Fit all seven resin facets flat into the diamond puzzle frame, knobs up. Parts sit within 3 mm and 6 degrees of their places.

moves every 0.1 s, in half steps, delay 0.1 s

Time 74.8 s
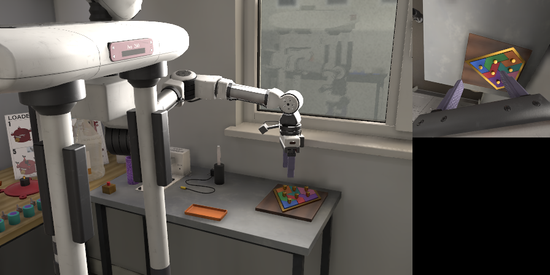C517 R562627579500600501502499600080e477559607

hold
hold
hold
hold
hold
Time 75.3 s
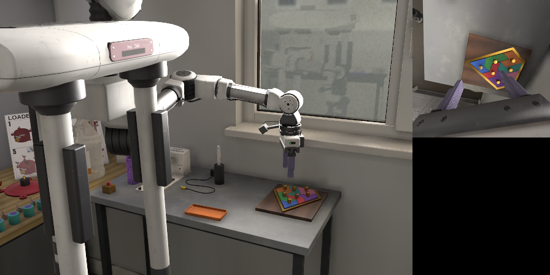C517 R562627579500600501502499600080e477559607

done
